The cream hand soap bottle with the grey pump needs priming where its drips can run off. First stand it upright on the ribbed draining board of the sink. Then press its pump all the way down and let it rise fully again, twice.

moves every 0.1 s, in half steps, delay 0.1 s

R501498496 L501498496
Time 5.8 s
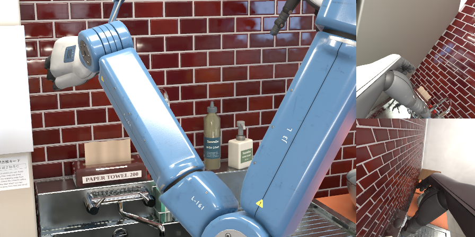C513 R591523664484585551595500530136t521485675i530648677m506649678r482650673l460647646e673440645 L448536552522537590596506474136t521515675i530352677m506351678r482350673l460353646e522592429

R501500496 L501500496
R501504496e495508502 L501506496e497506503
R503512497e495516502 L501514496e497516503
R503520497e495526502 L501522496e497524503
R501526496e495532502 L501526496e497530503
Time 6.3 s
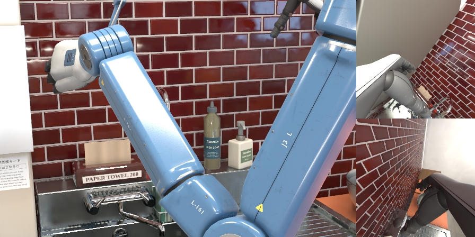C513 R591525664484585550595500530136t521485675i530648677m506649678r482650673l460647646e673441645 L448538552522537590596506474136t521515675i530352677m506351678r482350673l460353646e522594429

R501534496e495538502 L501534496e497536503
R501540496e494544504 L501542496e499542504
R501546496e494548506 L501548496e502544501
R501550496e492548505 L501550496e504544499
R503544497e494544504 L501544496e501542503
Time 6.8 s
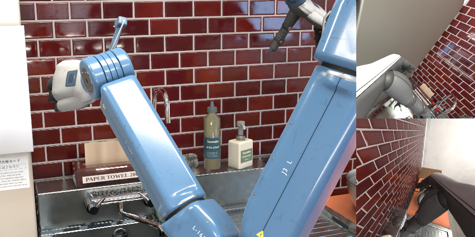C513 R591537664484585550595500530136t521485675i530648677m506649678r482650673l460647646e673452646 L448550552522537590596506474136t521515675i530352677m506351678r482350673l460353646e522604429

R504538495e495542502 L499538496e499540504
R502536494e495540502 L499536496e497538503
R501538496e494542504 L501538496e497540503
R501536496e495542502 L501538496e496540505
R501538496e495542502 L501540496e497542503
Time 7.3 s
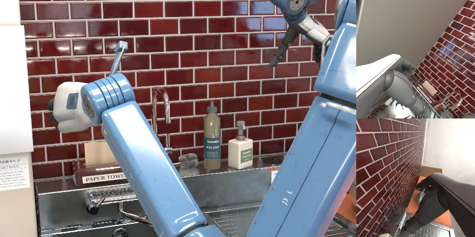C513 R591548664484585550595500530136t521485675i530648677m506649678r482650673l460647646e672463646 L448561552522537590596506474136t521515675i530352677m506351678r482350673l460353646e523615429

R501540496e495544502 L501540496e497542503
R503540497e497544503 L501540496e497542503
R503540497e495544502 L501540496e499542504
R501538496e495542502 L501540496e497542503
R501540496e494546504 L501542496e499542504
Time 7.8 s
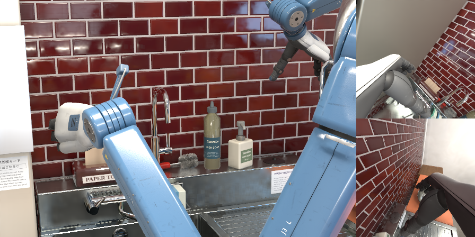C513 R591561664484585550595500530136t521485675i530648677m506649678r482650673l460647646e672476646 L448574552522537590596506474136t521515675i530352677m506351678r482350673l460353646e523629429

R501540496e495544502 L501540498e497540503
R501538496e495542502 L501538498e497540503
R501536496e495542502 L501538496e497540503
R501536496e497542501 L501538496e497540503
R503540497e495544502 L501540496e499542504
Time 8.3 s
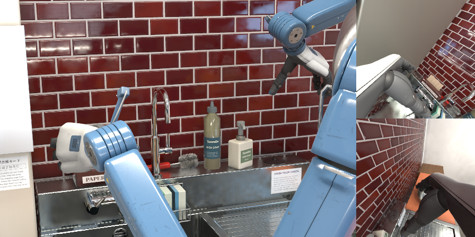C513 R591571663484585550595500530136t521485675i530648677m506649678r482650673l460647646e672485646 L448584552522537590596506474136t521515675i530352677m506351678r482350673l460353646e523638429

R503538497e495542502 L501538496e499542504
R501536496e495542502 L501538496e497540503
R501538496e495542502 L501538496e497540503
R501540496e495544502 L501540496e497542501
R501540498e495544502 L501542498e497542503
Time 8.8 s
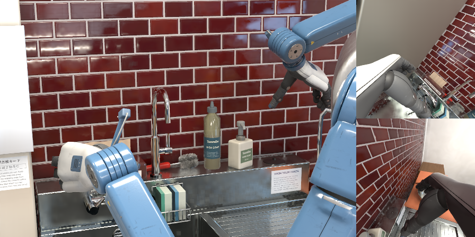C513 R591583663484585550595500530136t521485675i530648677m506649678r482650673l460647646e672499646 L448596552522537590596506474136t521515675i530352677m506351678r482350673l460353646e523651429

R501540498e495544502 L501540498e497542503
R503540497e497544503 L501540496e499542504
R503538497e497544503 L501540496e499542504
R501538496e495542502 L501540496e497542503
R501540496e494544504 L501542498e497542501
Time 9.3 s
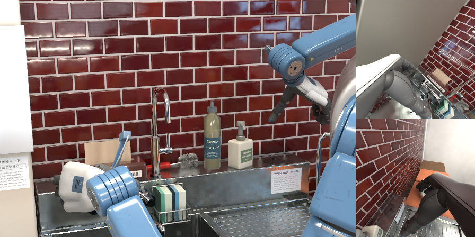C513 R591593664484585550595500530136t521485675i530648677m506649678r482650673l460647646e673508646 L448606552522537590596506474136t521515675i530352677m506351678r482350673l460353646e523660429

R501540496e495544502 L499542497e499542502
R501538496e497544503 L499540496e499540504
R501536496e495542502 L501536496e497540503
R501532496e497540501 L503532497e494538504
R503526499e499536497 L501524498e489536507
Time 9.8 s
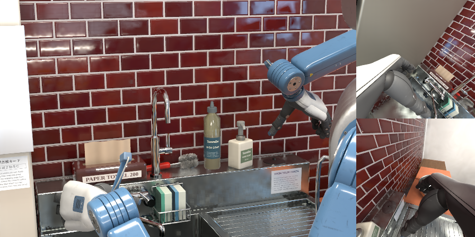C513 R591604663484585550595500530136t521485675i530648677m506649678r482650673l460647646e672519646 L448617552522537590596506474136t521515675i530352677m506351678r482350673l460353646e523671429

R503518499e498526499 L501518498e492526505
R501510496e496514501 L501510496e497514503
hold
hold
hold
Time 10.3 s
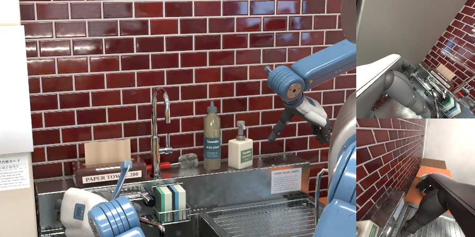C513 R591608663484585551595500530136t521485675i530648677m506649678r482650673l460647646e673524645 L448620552522537590596506474136t521515675i530352677m506351678r482350673l460353646e522677429

hold
R490496505504494501500t500502501i500498501m500498500r500498500l500499501e485476495
R476494513506488502500t500505501i500495501m500494500r500495500l500496502e472446483
R457492514509482503500t500508501i500492501m500491500r500491500l500494503e455424477
R440492512513474505500t500509501i500492500m500490500r500490500l500493503e441418474
R429492508514468507500t500510500i500496498m500490500r500489500e440430478
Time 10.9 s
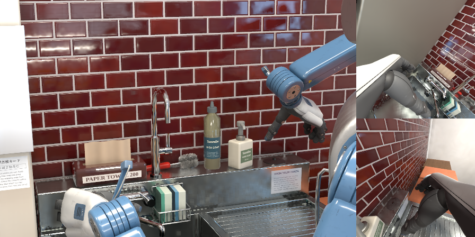C513 R584607667477582553592500539126t522492677i530637680m506642678r482642673l460642648e664510641 L449621552522537590596506474136t521515675i530352677m506351678r482350673l460353646e522677429

R426492505514466509500t500511500m500490500r500490500e456464492
R436492506514468509500t500504500i500497499m500495500r500495500l500497502
R447492511513470511500t500504500i500497500m500496500r500496500l500495503
R462490510509476510500i500499500m500499500l501494503
R478490507506484506500t500512501i500496501m500497500
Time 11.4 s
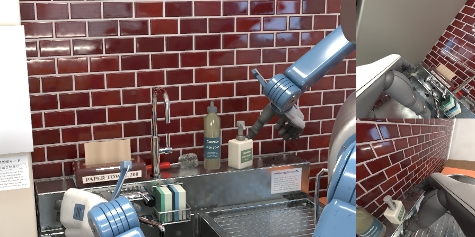C513 R565606670457573553577500563108t522502677i530632678m506631678r482631673l460635652e660506640 L448621552522537590596506474136t521515675i530352677m506351678r482350673l460353646e522677429

R490492503t500501500i500498500m500499500l500501500
R496494499503498503500t500505500i500497500m500498500l500499500
Rt500495499m499500500
R501498496m499500500
Rm500501500l499504499
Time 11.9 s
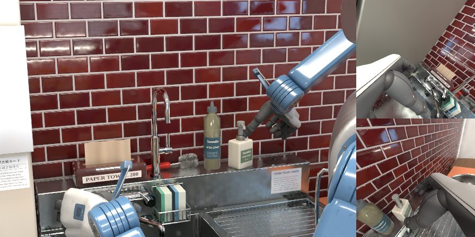C513 R563604671453570553574500567099t522508677i530629678m506629678r482630673l462628654e661507640 L448621552522537590596506474136t521515675i530352677m506351678r482350673l460353646e522677429

Rm501500500
R504496495t500499500
hold
hold
hold
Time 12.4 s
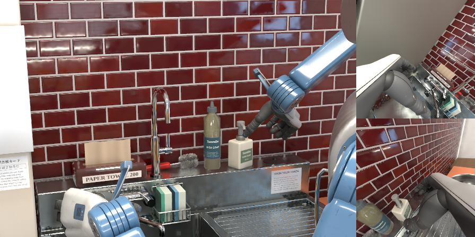C513 R563605670453570553574500567104t521504676i530629678m506629678r482630673l461630654e661507640 L448621552522537590596506474136t521515675i530352677m506351678r482350673l460353646e522677429

R496508505
R489520513
R480536525
R474544531
R471548534
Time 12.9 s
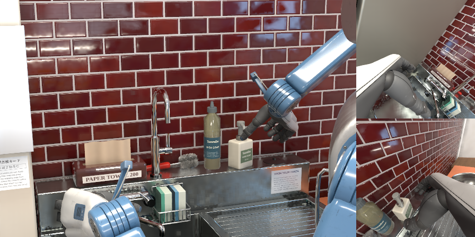C513 R561609674453571553574500567104t521504676i530629678m506629678r482630673l461630654e657510643 L448621552522537590596506474136t521515675i530352677m506351678r482350673l460353646e522677429

R471546532
R474540531
R475536527
R479530522 L501498496
R483524517t500503500m500498500r500498500l500499500
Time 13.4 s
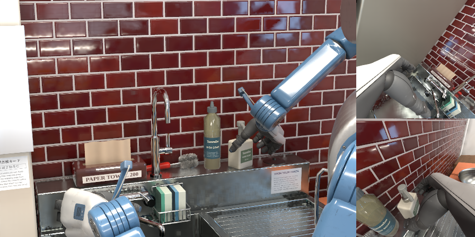C513 R553622683453571553574500567104t521504676i530629678m506629678r482630673l461630654e646517650 L448621552522537590596506474136t521515675i530352677m506351678r482350673l460353646e522677429

R487518512t500502500i500501500m500499500r500497500
R490512509t500507501i500498500m500498500
R494506504t500501500i500500499
Rt500501500i500501500m499500500
Rt500498500i500499500m500499500
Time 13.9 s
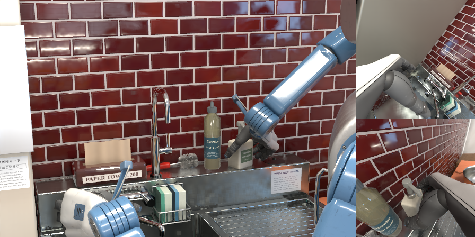C513 R549627687453570553574500567097t522509677i530627678m506627678r482627673l462624656e641519652 L448621552522537590596506474136t521515675i530352677m506351678r482350673l460353646e522677429

Rt500501500i500497500m500498500r500498500l498503499
Rt500505500i500493500m500495500r500495500l498499499
Rt500509500i500491500m500492500r500492500l499496499
Rt500511500i500490500m500490500r500490500l499494499
Rt500511500i500489500m500489500r500489500
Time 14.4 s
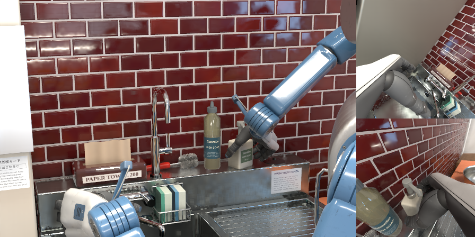C513 R549627687452570553574500567082t522515677i529619678m506619678r482619673l462618656e641520652 L448621552522537590596506474136t521515675i530352677m506351678r482350673l460353646e522677429

Rt500510500i500495500m500489500r500489500l499495499
Rt500499500i501500500m500501500r500496500l500498500
Rt500503500i500499500m500502500
Rt500512498i500495499m500501499
Rt501516498i500492499m500497499r500498500
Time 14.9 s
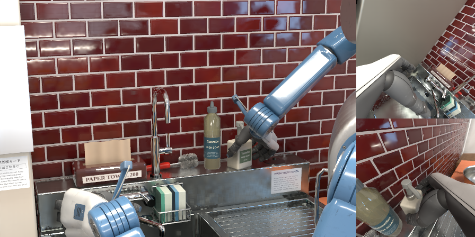C513 R549627687453570553574500567072t522521677i530614678m506615678r482612673l461615655e641520652 L448621552522537590596506474136t521515675i530352677m506351678r482350673l460353646e522677429

hold
Rt501517498i500488499m500493499l500497500
Rr500496499l500495500
hold
Rt501518497
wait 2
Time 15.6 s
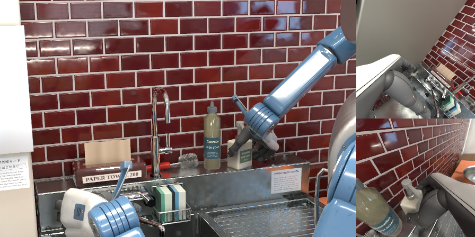C513 R549627687453570553574500567069t522522676i530612678m506612678r482611672l461610655e641520652 L448621552522537590596506474136t521515675i530352677m506351678r482350673l460353646e522677429

R501494498
hold
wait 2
R503478492
R505462485500502500500
R513452475
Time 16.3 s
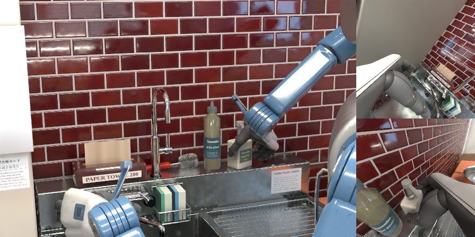C513 R549625687453570553574500567069t522522676i530612678m505612678r482611672l461610655e643518651 L448621552523537590596506474136t521515675i530352677m506351678r482350673l460353646e522677429

R522452463500506500500e510474484
R535466451500518500500e489478490
R543482439500528500500e465484496
R550496433500534500500
R552502432500536500500e433478492
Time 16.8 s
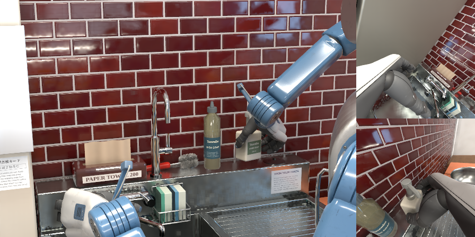C513 R557617677459571558582500557069t522522676i530612678m505612678r482611672l461610655e643513648 L449621552522537590596506474136t521515675i530352677m506351678r482350673l460353646e522677429

R553514430500538500500e416468486
R551522431500538500500e417484495
R549538437499538497500e423512508
R543550445497538497500
R534564453498538499500
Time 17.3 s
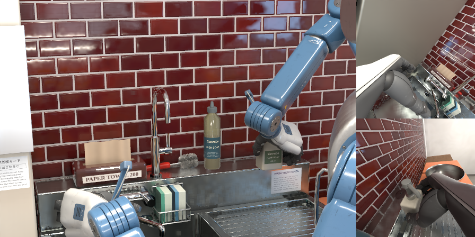C513 R572622660481570569596500526069t522522676i530612678m505612678r482611672l461610655e625510647 L448621552522537590596506474136t521515675i530352677m506351678r482350673l460353646e522677429

R527572461498536499500
R521578465498536499500
R517576470497534501500
R515568478497526501500
R510560484496516501500
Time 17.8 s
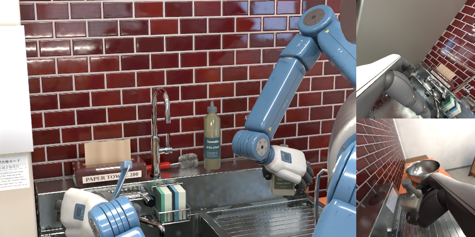C513 R580641651505570572600500493069t522522676i530612678m505612678r482611672l461610655e605522651 L448621552522537590596506474136t521515675i530352677m506351678r482350673l460353646e522677430

R509556488
R505554491
R502546494
R499534496e483530506
R501516496
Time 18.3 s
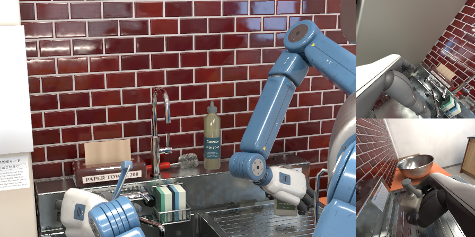C513 R582658649510570570599500486069t522522676i530612678m505612678r482611672l461610655e595534653 L448621552522537590596506474136t521515675i530352677m506351678r482350673l460353646e522677429

hold
R501494496
hold
hold
hold
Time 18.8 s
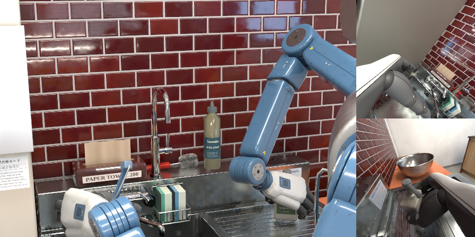C513 R582659649510571570599500486069t522522676i530612678m505612678r482611672l461610655e596535654 L448621552522537590596506474136t521515675i530352677m506351678r482350673l460353646e522677429

R501498498
R501502496
R501504496
R501504496
R501506498
R501506498
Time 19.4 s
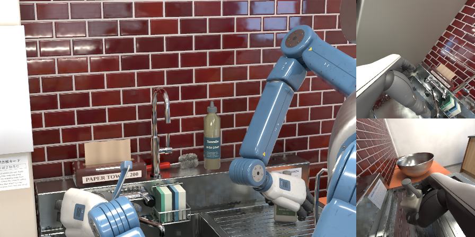C513 R582661649510571570599500486069t522522676i530612678m505612678r482611672l461610655e595536654 L448621552522537590596506474136t521515675i530352677m506351678r482350673l460353646e522677429

R499506496
R499504496
R501496498
R503494499t499519497i499490499
hold
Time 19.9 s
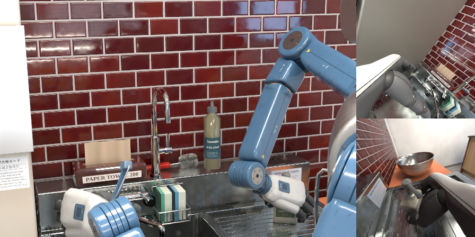C513 R582662649510571570599500486069t522522676i530612678m506612677r482611672l461610655e594537654 L448621552522537590596506474136t521515675i530352677m506351678r482350673l460353646e522677429

hold
R501496496
hold
R501498496t501513499i500493500m500496500r501498500
Rt500504500i500498500m500499500r500499500
Rt500499500i500501500m500501500r500501500
Rl500501500
Ri500501500m500501500r500501500l500502500
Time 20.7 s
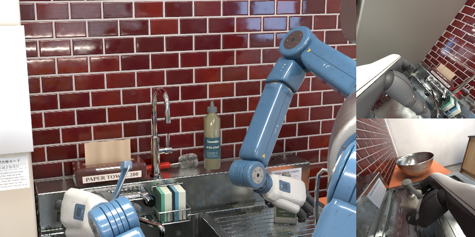C513 R582662649510571570599500486072t521520676i530613678m505613678r482612672l461610655e594537654 L448621552522537590596506474136t521515675i530352677m506351678r482350673l460353646e522677429

Rt500499500i500501500m500501500r500501500
Rt500497500i500504500m500503500r500504500l500504500
Rt500492500i500507500m500507500r500508500l500509500
Rt500492500i500507500m500507500r500508500l500512500
Rt500495500i500504500
Ri500501500
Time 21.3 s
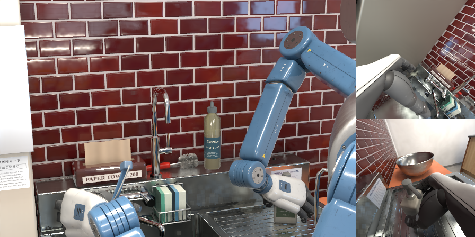C513 R582662649510571570599500486087t521512676i530621678m505620678r482621672l461623655e594537654 L448621552522537590596506474136t521515675i530352677m506351678r482350673l460353646e522677429

hold
R499496496t500499500i500501500m500501500r500502500l500502500
R500488489t500496500i500505500m500505500r500505500l501502500
R499478480t500493500i500508500m500508500r500508500l500506498
R497460463l500506498
R495446445
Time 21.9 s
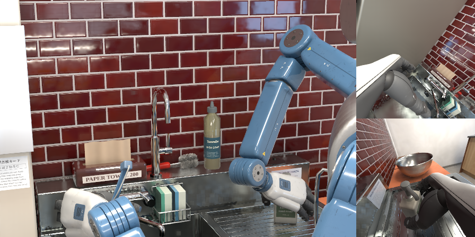C513 R582659646510571570599500486100t521506676i530627678m505627678r482628672l461629654e594535653 L448621552522537590596506474136t521515675i530352677m506351678r482350673l460353646e522677429

R490434433
R489430430
R490432433e478466477
R493440442e478472477
R496456458e480478480
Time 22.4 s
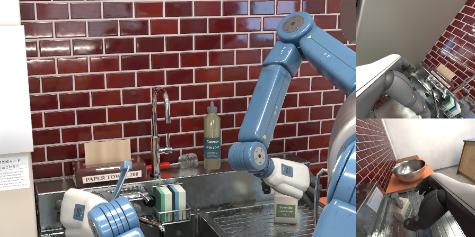C513 R579642629510571570599500486103t521505676i530629678m505629678r482630672l461632653e590526648 L448621552523537590596506474136t521515675i530352677m506351678r482350673l460353646e522677429

R498472471e485486488
R499486485e491496495
Re494502498
hold
hold
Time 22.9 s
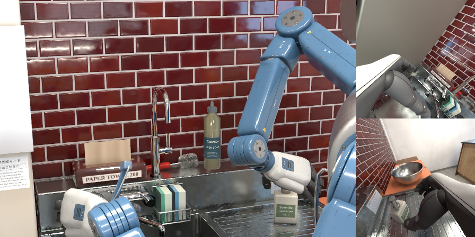C513 R578638624510571570599500486103t521504676i530629678m505629678r482630672l461632653e588522645 L448621552522537590596506474136t521515675i530352677m506351678r482350673l460353646e522677429

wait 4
Rt501500500i500501500
Rt528507501i501515497m500507501r500502500
R501498498t564547492i503533491m500531500r499517499l498504498
Rt577585468i506556475m500562487r497537494l494512494
Rt548609443i506555467m501570473r495559477l487529482
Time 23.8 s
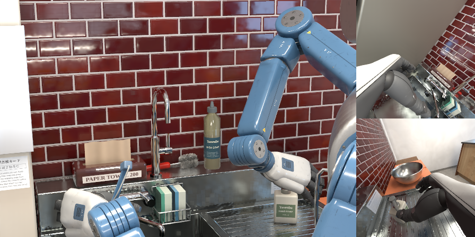C513 R578638624510571570599500486101t570530675i532654672m505650679r481641672l460633653e588522645 L448621552522537590596506474136t521515675i530352677m506351678r482350673l460353646e522677429

Rt496599437i504533476m501552470r495548476l485538472
Rt476562458i502513488m501525480r497528482l488532473
Rt480525483i501507492m500510490r498514488l494517483
Rt489507498r499510490l497507491
R502498501t494503500l498505494
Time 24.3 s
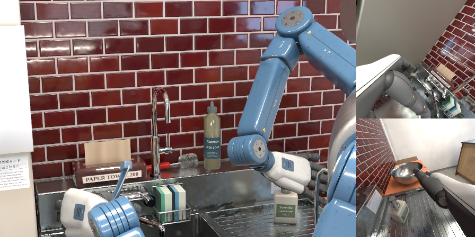C513 R578638624510571570599500486042t584645606i538701640m506717646r476701644l445671626e588522645 L448621552522537590596506474136t521515675i530352677m506351678r482350673l460353646e522677429

R502500505497496497500l499504496
R502502511493494491500l499503496
R501506522488490487500t501500500l499503496
R500508530485486484500l500500499
R502510535481484482500
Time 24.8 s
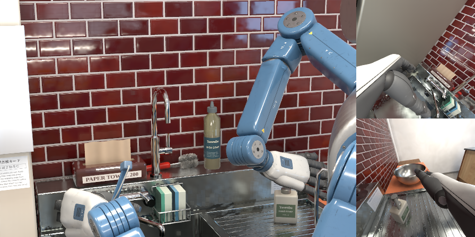C513 R578639629512576564599490494042t581647606i538703638m506718645r475705639l443676620e591523647 L448621552522537590596506474136t521515675i530352677m506351678r482350673l460353646e522677429

R503510537480484480500t501500500
R503510539480482478500t499500500
R503510537480482478500t499500500
R504510536480482478500t499501500
R507510534480482478500t498501500e503496499
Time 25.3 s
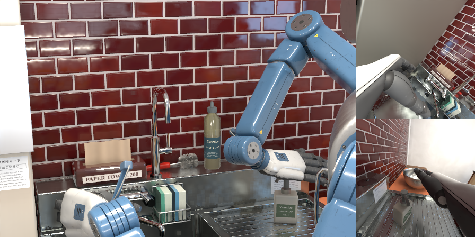C513 R579643639519585550595471514042t581647606i538703638m506718645r475705639l443674621e598525651 L448621552522537590596506474136t521515675i530352677m506351678r482350673l460353646e522677429

R507510534480482478500e491484490
R507510534480482480500t499500500e492488493
R507510534480482480500e498500499
R510514536480482478500e501510504
R511518534480482478500
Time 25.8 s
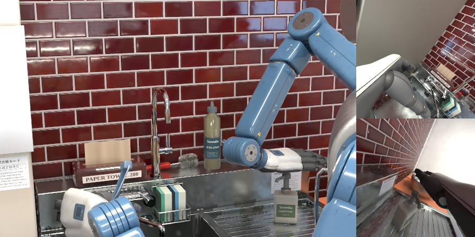C513 R581647647528589537585459534042t579647605i538703638m506718645r475705639l443674621e599523650 L448621552522537590596506474136t521515675i530352677m506351678r482350673l460353646e522677429

R510520536482484481500
R511520540485486482500
R510520542488488485500
R506518536
R503512527
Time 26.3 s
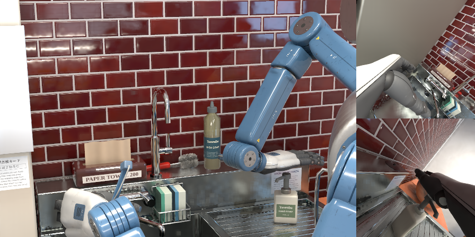C513 R584653659539588527571453552042t579647605i538703638m506718645r475705639l443674621e601527652 L448621552522537590596506474136t521515675i530352677m506351678r482350673l460353646e522677429

R502504511
R501498503502498501500
hold
hold
R501502498
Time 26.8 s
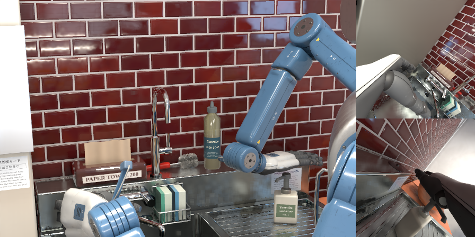C513 R584654661538588528571453552042t579647605i538703638m506718645r475705639l443674621e601527652 L448621552522537590596506474136t521515675i530352677m506351678r482350673l460353646e522677429

R501514498
R501526498
R501536496
R501538496
R501536498
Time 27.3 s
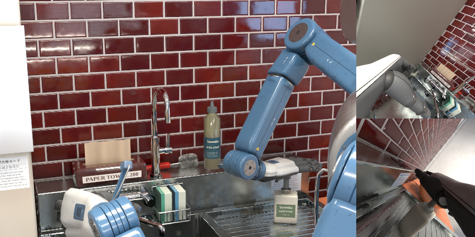C513 R585661661539588528571452552042t579647605i538703638m506718645r475705639l443674621e598531653 L448621552522537590596506474136t521515675i530352677m506351678r482350673l460353646e522677429

R501532498
R501524498
R501512498
hold
R502510501
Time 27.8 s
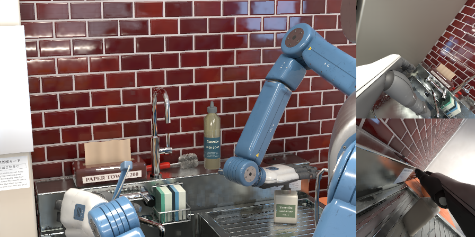C513 R584665660538589527571454552042t579647605i538703638m506718645r475705639l443674621e595535653 L448621552522537590596506474136t521515675i530352677m506351678r482350673l460353646e522677429

R502512501
hold
R504514501
hold
hold
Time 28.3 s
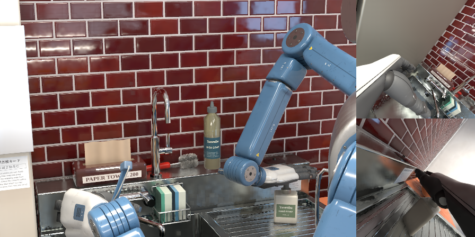C513 R584666660537589527572454553042t579647605i538703638m506718645r475705639l443674621e596535653 L448621552522537590596506474136t521515675i530352677m506351678r482350673l460353646e522677429

hold
R504500501
R504486501
R504472499
R504462499
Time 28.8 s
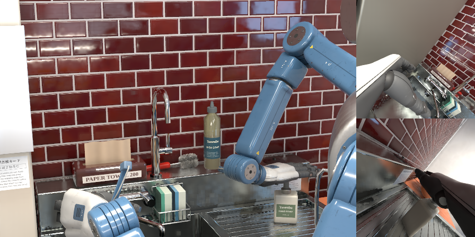C513 R584662660537589527572454552042t579647605i538703638m506718645r475705639l443674621e597532653 L448621552522537590596506474136t521515675i530352677m506351678r482350673l460353646e522677429

R503462499
R503468497
R501480496
hold
hold
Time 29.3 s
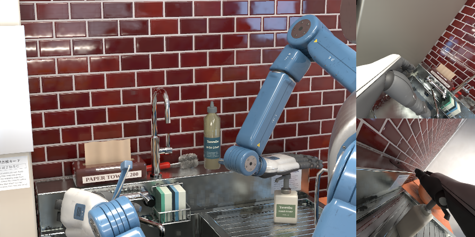C513 R585656661538588528571453552042t579647605i538703638m506718645r475705639l443674621e599528652 L449621552522537590596506474136t521515675i530352677m506351678r482350673l460353646e522677429

hold
R501506496
R501514496
R501522498
R501526498
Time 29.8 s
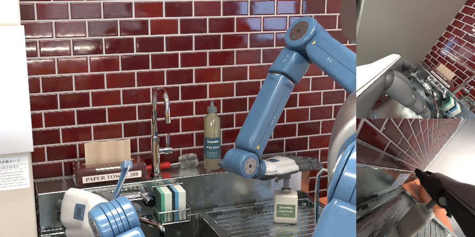C513 R584659661538588528571452552042t579647605i538703638m506718645r475705639l443674621e598529652 L448621552522537590596506474136t521515675i530352677m506351678r482350673l460353646e522677429

R501528498
R501526498
R501522498
R503520499
R503518499
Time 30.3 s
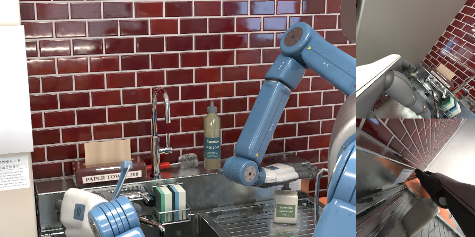C513 R584665661538588528571453552042t579647605i538703638m506718645r475705639l443674621e594534653 L448621552522537590596506474136t521515675i530352677m506351678r482350673l460353646e522677429

R503516499
hold
hold
hold
hold
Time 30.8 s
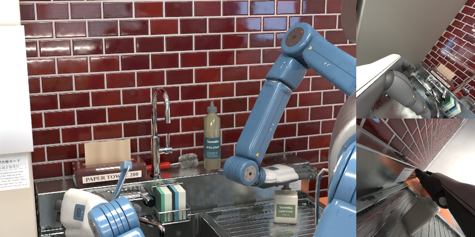C513 R584666660537589526572454553042t579647605i538703638m506718645r475705639l443674621e595534653 L448621552522537590596506474136t521515675i530352677m506351678r482350673l460353646e522677429

hold
R504500501
R504482501e496498499
R504460499
R504442499
